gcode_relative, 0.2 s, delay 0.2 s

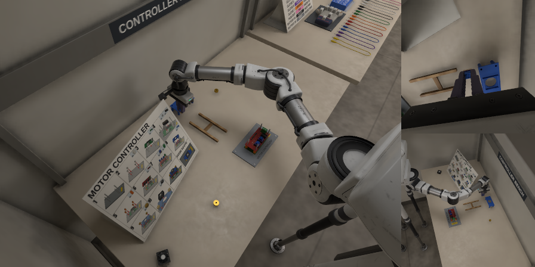R 863 23 85, 2 0 -100, 99 17 2, 13. Base. Camera 291 412 900, 42 -38 -83, -64 -77 2

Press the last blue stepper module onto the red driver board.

G91 G1 X-32.7 Y-32.9 Z8.1 A0.2 B0.6 C0.0 S0.0
